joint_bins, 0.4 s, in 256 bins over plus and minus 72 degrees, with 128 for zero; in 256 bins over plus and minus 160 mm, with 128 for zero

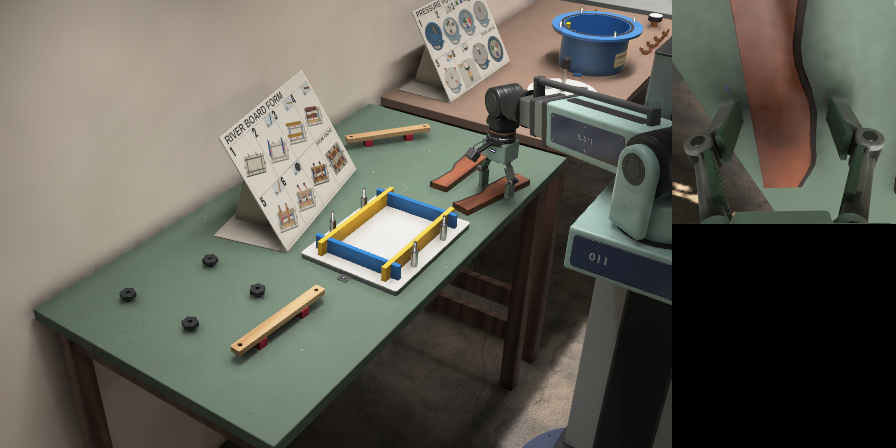R joints 121 79 33 33 0 -79 73, -217 -440 17, 0 0 -100, -25 -97 -1, 68. Torso joints 655. Base. Camera 1364 266 994, -67 -51 -54, -59 80 -1

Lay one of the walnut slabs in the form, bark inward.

128 128 128 128 128 128 128 106 128 128 128 128
